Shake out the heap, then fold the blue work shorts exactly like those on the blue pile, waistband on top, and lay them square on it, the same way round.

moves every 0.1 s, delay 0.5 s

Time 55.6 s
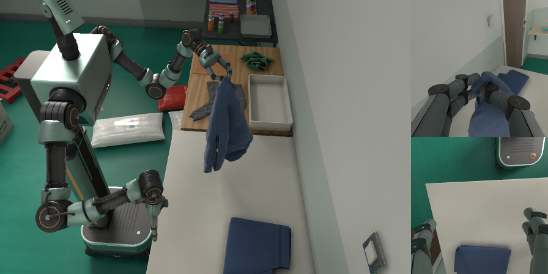C548 R459769394500600500507500600126t500425646i512574647m488574647e383728375 L523693508561533428421529447000t500504646i512493647m488494647e444739552

hold
hold
hold
hold
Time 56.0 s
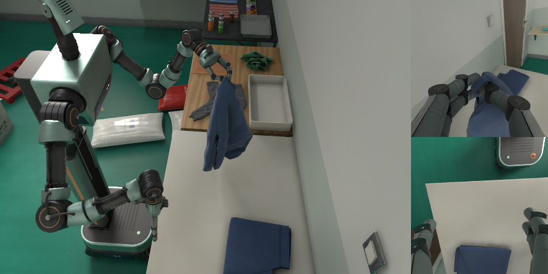C548 R459769394500600500507500600126t500425646i512574647m488574647e383728375 L523693508561533428421529447000t500504646i512493647m488494647e444739552

hold
hold
hold
hold
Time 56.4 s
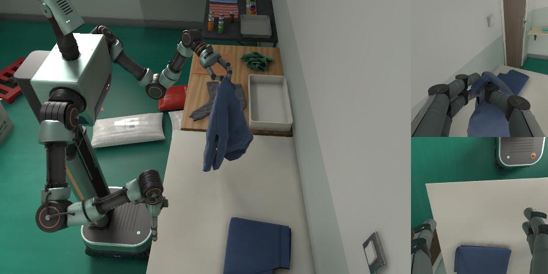C548 R459769394500600500507500600126t500425646i512574647m488574647e383728375 L523693508561533428421529447000t500504646i512493647m488494647e444739552

hold
hold
hold
hold
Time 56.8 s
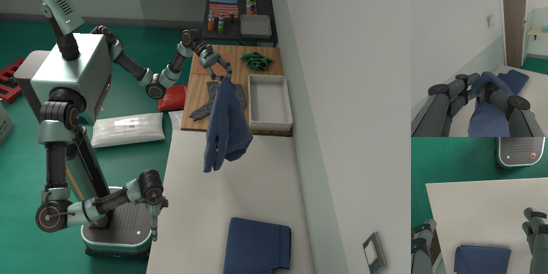C548 R459769394500600500507500600126t500425646i512574647m488574647e383728375 L523693508561533428421529447000t500504646i512493647m488494647e444739552

hold
hold
hold
hold
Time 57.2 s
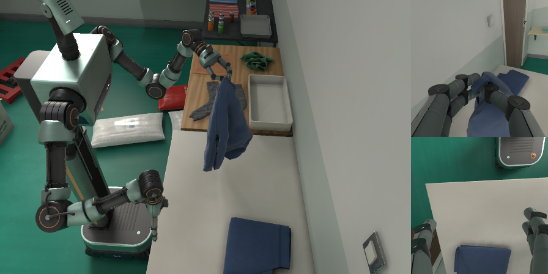C548 R459769394500600500507500600126t500425646i512574647m488574647e383728375 L523693508561533428421529447000t500504646i512493647m488494647e444739552

hold
hold
hold
hold
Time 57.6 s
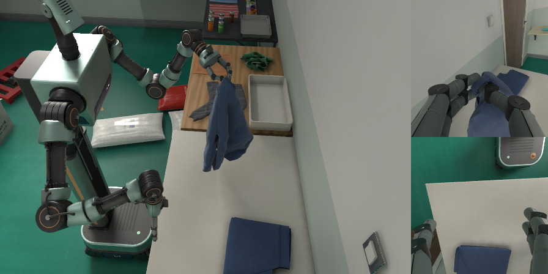C548 R459769394500600500507500600126t500425646i512574647m488574647e383728375 L523693508561533428421529447000t500504646i512493647m488494647e444739552

hold
hold
hold
hold
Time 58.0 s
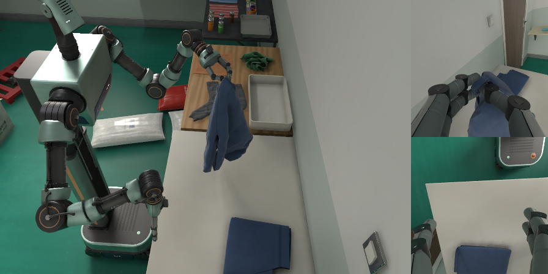C548 R459769394500600500507500600126t500425646i512574647m488574647e383728375 L523693508561533428421529447000t500504646i512493647m488494647e444739552

hold
hold
hold
hold
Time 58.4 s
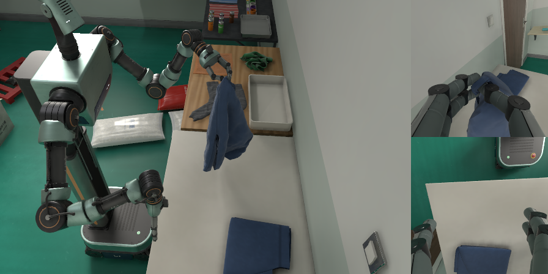C548 R459769394500600500507500600126t500425646i512574647m488574647e383728375 L523693508561533428421529447000t500504646i512493647m488494647e444739552

hold
hold
hold
hold
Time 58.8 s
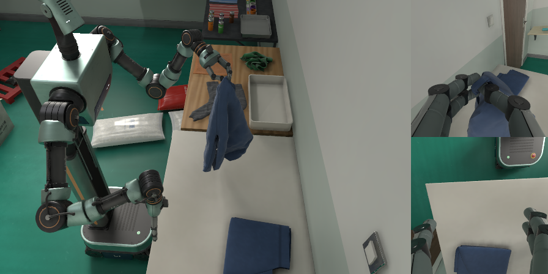C548 R459769394500600500507500600126t500425646i512574647m488574647e383728375 L523693508561533428421529447000t500504646i512493647m488494647e444739552

hold
hold
hold
hold
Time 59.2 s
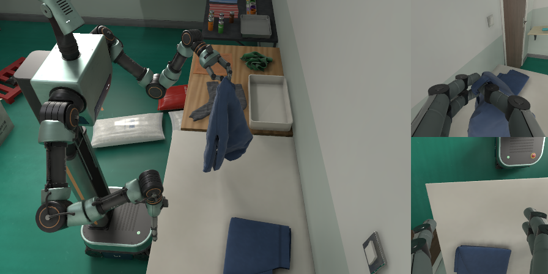C548 R459769394500600500507500600126t500425646i512574647m488574647e383728375 L523693508561533428421529447000t500504646i512493647m488494647e444739552

R501499506501498497500
R503499510502495494500
R503499513502494493500
R503499513503494492500
R504499514503494492500
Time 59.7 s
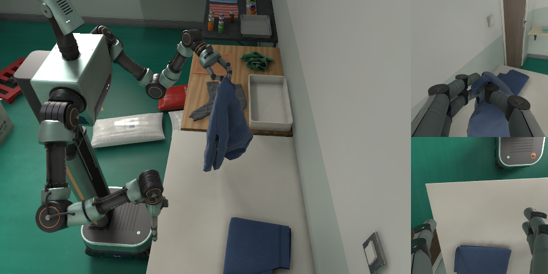C548 R459769394500600500507500600126t500425646i512574647m488574647e383728375 L523693508561533428421529447000t500504646i512493647m488494647e444739552

R505499514503494492500
R505499515503493491500
R505499515503493490500
R505500516504493490500
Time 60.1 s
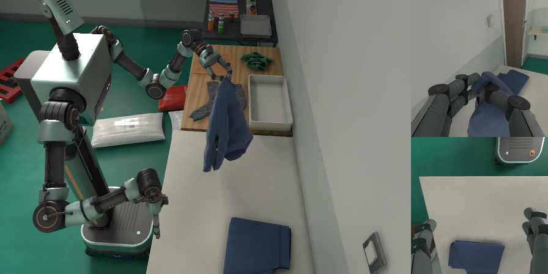C548 R460770397506600503501497600126t500425646i512574647m488574647e381726374 L523693508561533428421529447000t500504646i512493647m488494647e444739552

R506500517504492490500
R507499517504491489500
R507499518504491489500
R507500519504492489500
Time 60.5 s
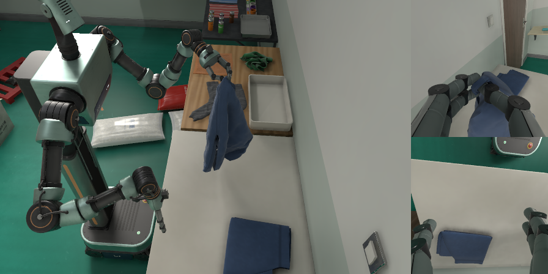C548 R463770403518598508491493599126t500425646i512574647m488574647e378723372 L523693508561533428421529447000t500504646i512493647m488494647e444739552

R507500519504492488500
R507500518504491488500
R507500518504491489500
R507500519504491489500
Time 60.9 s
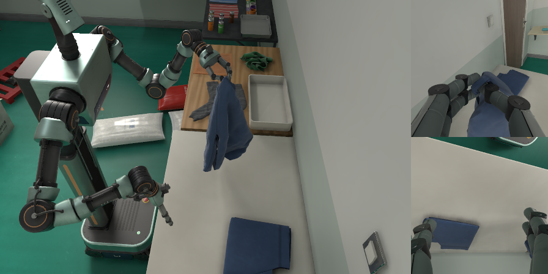C548 R467770410531594517478490597126t500425646i512574647m488574647e375719370 L523693508561533428421529447000t500504646i512493647m488494647e444739552

R507501519504491488500
R507501517503492489500
R507500517503492489500
R507499516504492490500
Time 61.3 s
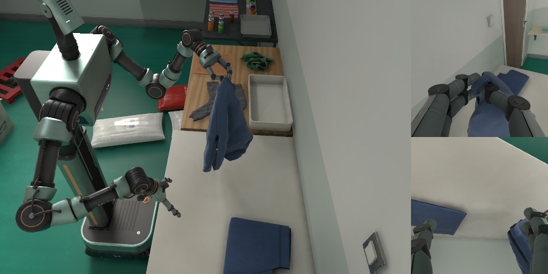C548 R470770418543586527464489593126t500425646i512574647m488574647e372720371 L523693508561533428421529447000t500504646i512493647m488494647e444739552

R506500516504493491500
R506500515503493491500
R505500514503493491500
R505500513503494492500
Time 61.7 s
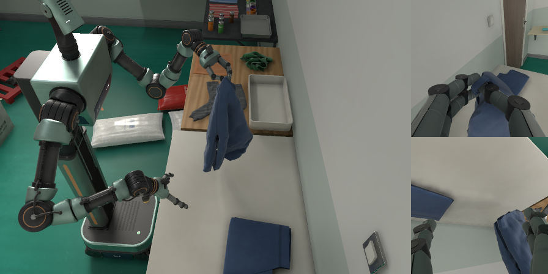C548 R474771426552576538451491586126t500425646i512574647m488574647e369728376 L523693508561533428421529447000t500504646i512493647m488494647e444739552

R505500513503495493500
R504500512502495493500
R504499511502495493500
R502499507501496495500
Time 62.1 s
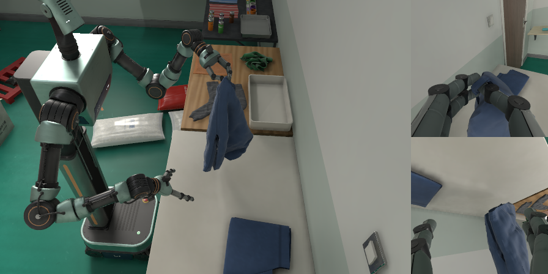C548 R478771433558566548440494580126t500425646i512574647m488574647e368736382 L523693508561533428421529447000t500504646i512493647m488494647e444739552

R500499503
R499499501500500500500
hold
hold
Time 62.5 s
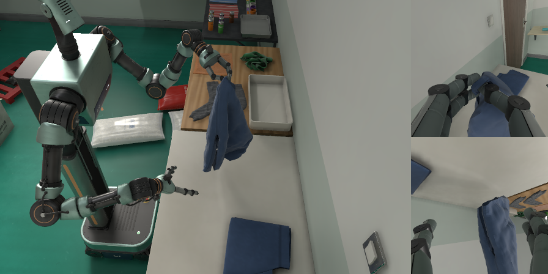C548 R480771438560558555433498575126t500425646i512574647m488574647e367742389 L523693508561533428421529447000t500504646i512493647m488494647e444739552

hold
Rt500501500i500499500m500499500 L498498501
R498500501503502502500t500509500i500491500m500491500 L498497500
R498502502506504505500t500512500i500488500m500488500 L498496499
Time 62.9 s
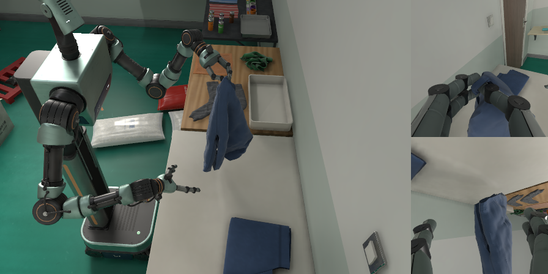C548 R481771440561554558431500572126t500425646i512574647m488574647e368744391 L523693508561533428421529447000t500504646i512493647m488494647e444739552

R499503502508505506500t500511500i500489500m500489500 L498496498499501499500
R499502502508505505500t500507500i500499500m500499500 L498496498
R499502502508504505500t500505502i500496501m500496501 L498496499
R499503503508504506500t500497500i500498500m500498500 L498496499
R499502503508505506500t500500499i500497499m500497499 L498496498499501500500
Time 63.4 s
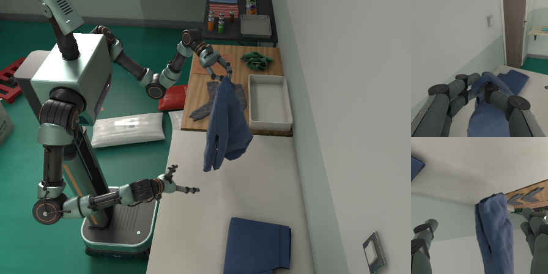C548 R481772440561554558432496574121t500430646i512568647m488568647e367745391 L523693508561533428421529447000t500504646i512493647m488494647e444739552

R499503503507505506500t500501498i500498499m500498499 L498496498
R499503503508505506500t500503500i500499500m500499500 L498496499
R499502503508505506500t500517501i500488501m500488501 L498496499
R498503503509505507500t500501500i500499500m500499500 L498496498500501499500
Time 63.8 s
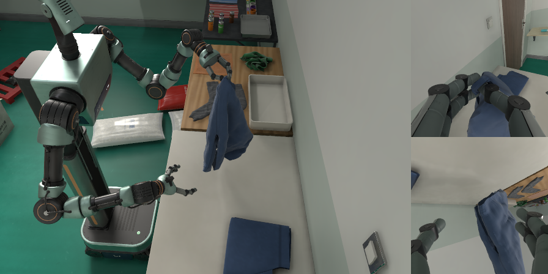C548 R481773441560552561438482577105t500439647i512562648m488562648e367746393 L523692507560533427420529447000t500504646i512493647m488494647e444739551

R498503503509506507500t500508500i500493500m500493500 L498495498
R499503503509506507500t500493499i500505499m500505499 L498495498499501500500
R499503503509506507500 L498496498
R499503503509506507500 L498496498499501499500
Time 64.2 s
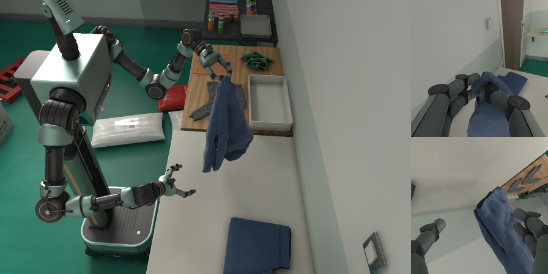C548 R482775442560550562447467578101t500440646i512559647m488559647e367747395 L523691505560532426420529448000t500504646i512493647m488494647e445738550

R499503503510506507500 L498496498
R499503504511506507500 L498496497
R499503504511507508500 L498496497499501500500
R499503504510507508500 L498495497
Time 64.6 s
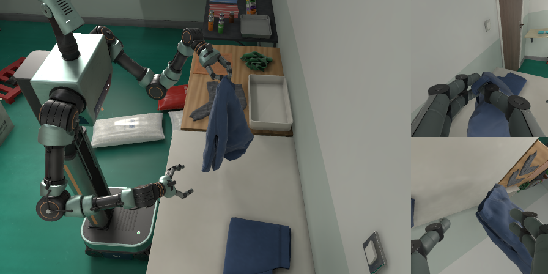C548 R481777443560548564458451576092t500445646i512554647m488554647e367749397 L523689504559532425419529449000t500504646i512493647m488494647e445737549

R499503504510507508500 L498495498
R499503504511507508500 L498495498499501499500
R499504504512507508500 L498495497
R499504505512507509500 L498495497
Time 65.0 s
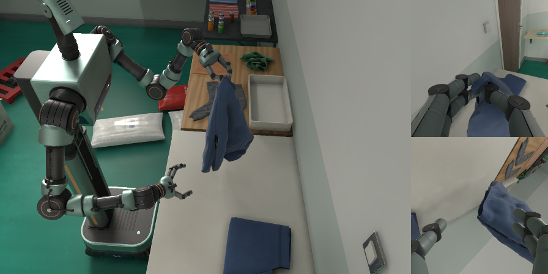C548 R481778444561545566471436571099t500441646i512557647m488557647e366750399 L523688502558531425419530449000t500504646i512493647m488494647e445737547

R499503505512507509500 L498495497499501500500
R499503505512507509500 L498495498
R499503505512507509500 L498495498499501499500
R499503505512508509500 L498495497
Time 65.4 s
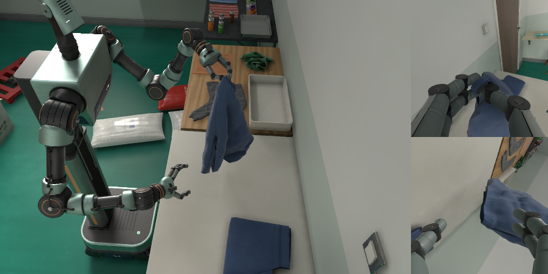C548 R482780446562542566487423562099t500441646i512558647m488558647e366751402 L523687501557530424418529450000t500504646i512493647m488494647e446736546

R499503505512508509500 L498495497499501500500
R499503505512508509500 L498495496499501500500
R499503505512507509500 L498495496
R499503505512507510500 L498495497499501499500
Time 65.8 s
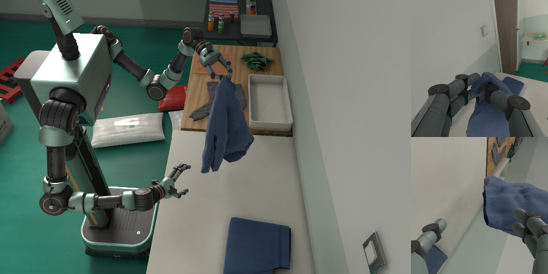C548 R482782448563539567504412547099t500441646i512558647m488558647e365753405 L522685499556529423418529451000t500504646i512493647m488494647e446735545

R499503505512507511500 L498495497
R499502506511506511500 L498495497499501499500
R500502506511506511500 L497495497
R500502505511506511500 L497495497499501500500
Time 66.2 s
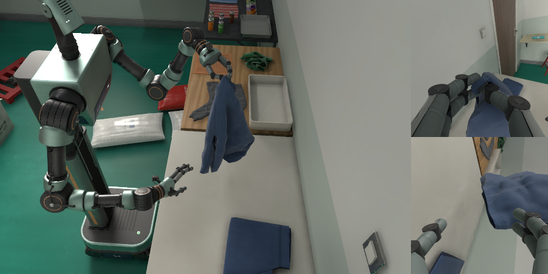C548 R482784450566536566521407529099t500441646i512558647m488558647e364755409 L522684497555528422417529452000t500504646i512493647m488494647e447734543

R500502505512506511500 L498495497
R500502506511506511500 L498496497499501499500
R501502506511506511500 L498496497
R501502506511505510500 L498496497
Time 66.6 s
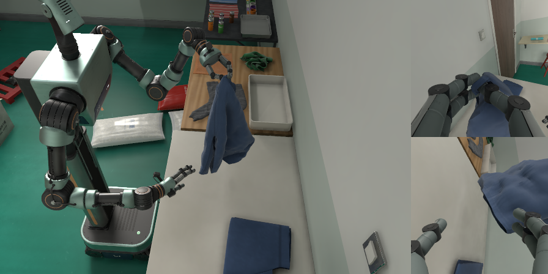C548 R482785452567535566539408510099t500441646i512558647m488558647e363756412 L522682495555527421417530453000t500504646i512493647m488494647e447733542

R500502505511505510500 L498495497499501500500
R500502505510506510500 L498496497
R501501506510506510500 L498496498499501499500
R501501506510505510500 L497495498499501499500
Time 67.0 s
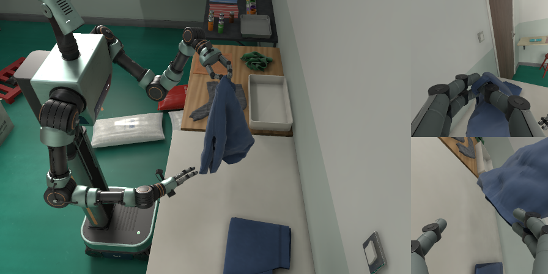C548 R483787454567535565554416490099t500441646i512558647m488558647e364757415 L522681494554526420417530454000t500504646i512493647m488494647e447732540

R501501505510505509500 L497495497
R501501505509505509500 L498496497499501500500
R501501505509505509500 L498496497
R501501505509505509500 L498496498
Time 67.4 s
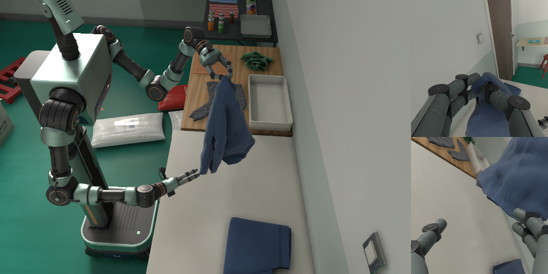C548 R483788456567535566564428473099t500441646i512558647m488558647e365758418 L522680492553526419416529454000t500504646i512493647m488494647e448731539

R500501506509505509500 L498496498499501499500
R500501506509504508500 L498497498
R501501505508504508500 L498497498
R501501504508504508500 L498496498
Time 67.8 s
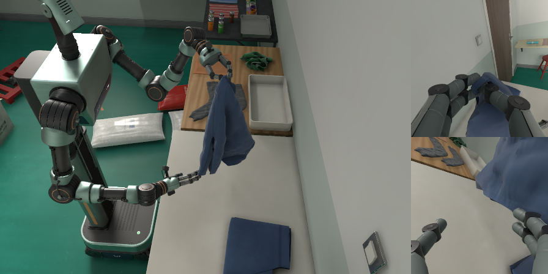C548 R484789458567535566571443458099t500441646i512558647m488558647e366759421 L521679490552525418416529455000t500504646i512493647m488494647e448731538

R501500505508504507500 L498496498499501500500
R501500505508504507500 L497496498
R501500505507504507500 L498497499
R501501504507504507500 L498497498499500499500
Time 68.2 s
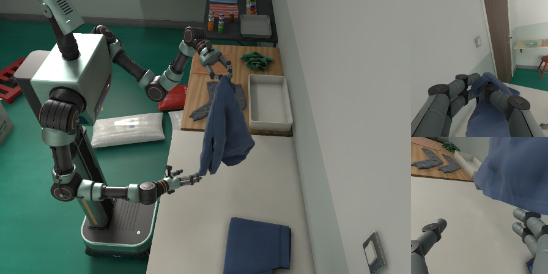C548 R485790460567535566574459447099t500441646i512558647m488558647e366760424 L521678489551524418415530456000t500504646i512493647m488494647e448730537

R500501504507504507500 L498497498499501499500
R500500504508504507500 L498496498
R501500505507504507500 L498496499
R501500505507504507500 L498497499
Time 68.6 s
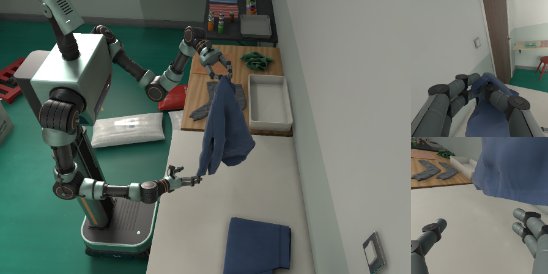C548 R486791462567535566574475438099t500441646i512558647m488558647e367761426 L521677488551523417415529456000t500504646i512493647m488494647e448730536

R500500504506503506500 L498497499
R500500503504502504500 L498497499499501499500
hold
hold
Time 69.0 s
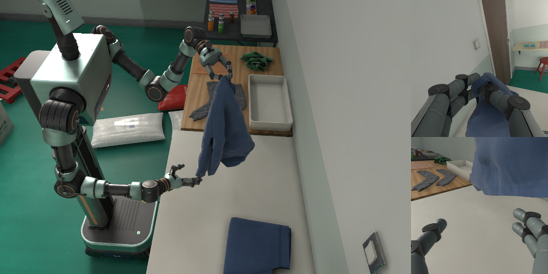C548 R487791463567535566573490432099t500441646i512558647m488558647e368761428 L521676487550523416415530457000t500504646i512493647m488494647e448729535

hold
hold
R498498500
R497497501
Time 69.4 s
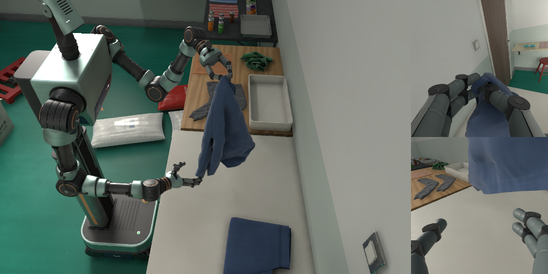C548 R487792465567535566570501429099t500441646i512558647m488558647e369762430 L521675486550522416415530457000t500504646i512493647m488494647e448729534

hold
hold
hold
hold
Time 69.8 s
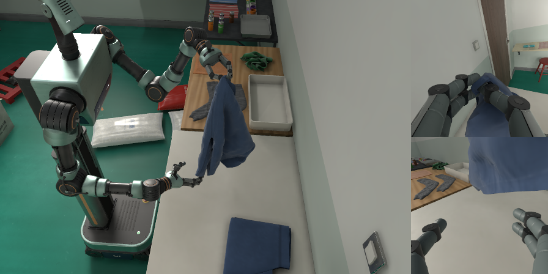C548 R487792465567535566570500429099t500441646i512558647m488558647e369762430 L521675486550522416415530458000t500504646i512493647m488494647e448729535

R499499500
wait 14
R500500503499499498500t500496500i500504500m500504500
R501501505498499497500t500487500i500513500m500513500
R502502507497498496500t500489500
R502502507497498495500t500492500
R502502508497498495500
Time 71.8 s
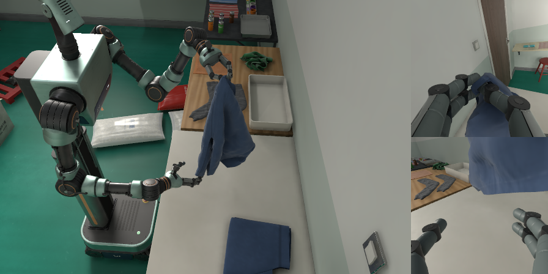C548 R487791465567535566570500429099t500441646i512558647m488558647e368762430 L521675486550522416415530458000t500504646i512493647m488494647e448729535

R502502508497498495500
R503502508496497495500
R503503509496497494500
R503503509496497494500
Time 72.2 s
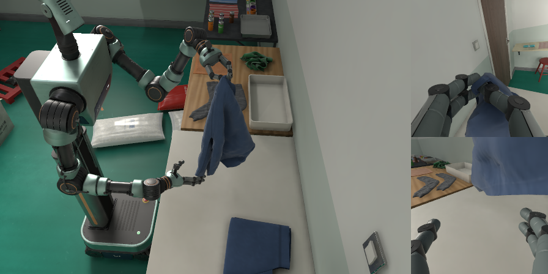C548 R488792467567534566572495430122t500430646i512569647m488569647e369762432 L521675486550522416415530457000t500504646i512493647m488494647e448729535

R503503508496497494500
R503503508497497494500
R503502508497498495500
R502502508497498495500
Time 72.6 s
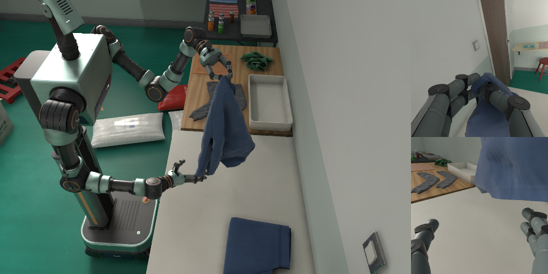C548 R489794470567532567573486433125t500429646i512571646m488571646e371763435 L521675486550522416415530457000t500504646i512493647m488494647e448729535

R502502507497498495500
R502502506497498496500
R501501505497498497500
R500500504
